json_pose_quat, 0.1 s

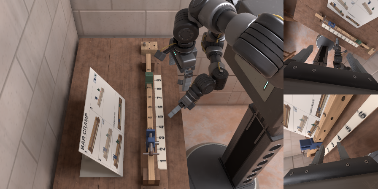R 334 -152 105, 76 15 -63, -47 -55 -69, 41. L 382 -61 511, 0 0 -100, 0 -100 0, 110. Base. Camera 695 511 1251, -18 -57 -80, -95 30 1
{"right": {"position": [0.334, -0.152, 0.105], "rotation": [0.260, -0.811, 0.398, -0.341], "gripper": 0.041}, "left": {"position": [0.382, -0.061, 0.511], "rotation": [0.000, -1.000, 0.000, 0.000], "gripper": 0.110}, "base": [0.000, 0.000, 0.000]}

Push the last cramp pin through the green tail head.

{"right": {"position": [0.315, -0.207, 0.105], "rotation": [0.276, -0.780, 0.469, -0.308]}}
